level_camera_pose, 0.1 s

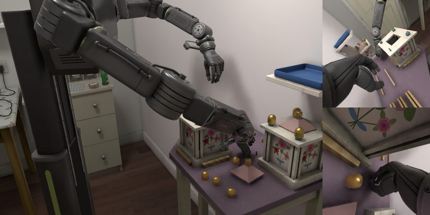R 272 540 857, 43 90 1, -1 -1 100, 10, tips 13 31 103, 20 55 105, 5 51 104, -8 33 51, -18 33 46. L 184 334 1099, 0 100 0, -37 0 93, 25, tips 12 -20 104, 20 -58 105, 5 -58 105, -8 -33 55, -18 -33 50. Base. Camera 555, -2 37 93, 100 6 0
R568635464543590501499499600010t500500500i500500500m500500500r500500500l500500500 L546584525500600500463500593025t500500500i500500500m500500500r500500500l500500500 B500500500

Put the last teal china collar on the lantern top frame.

R568630464542591501499500600000t501506498i500495499m500498499r500500499l500500499 Lt501501500
